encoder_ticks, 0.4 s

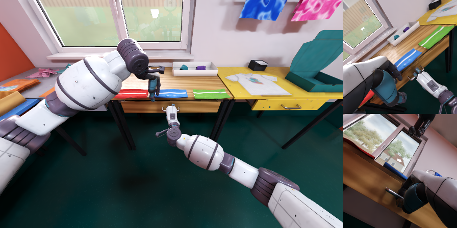R joints 76 24 -66 92 -51 -58 94, 902 5 678, 84 0 -54, 54 -1 84, 0, tips 22 52 151, 30 65 153, 6 64 152. L joints 103 37 -55 110 49 -91 48, 793 92 882, -1 1 -100, -99 17 1, 40, tips 22 -28 153, 30 -88 155, 6 -88 154. Torso joints 265. Base. Head 0 42. Camera 268 0 1220, 74 0 -67, 0 -100 0
2908,2320,1300,3093,1464,1385,3113,0,22,52,151,30,65,153,6,64,152,3219,2473,1424,3300,2601,1007,2589,40,22,-28,153,30,-88,155,6,-88,154,265,0,0,2048,2049,2525

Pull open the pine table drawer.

2888,2331,1303,3138,1458,1365,3095,0,26,80,138,29,44,143,6,59,149,3219,2474,1425,3303,2600,1006,2590,40,22,-28,153,30,-89,154,6,-89,155,266,0,0,2048,2049,2525
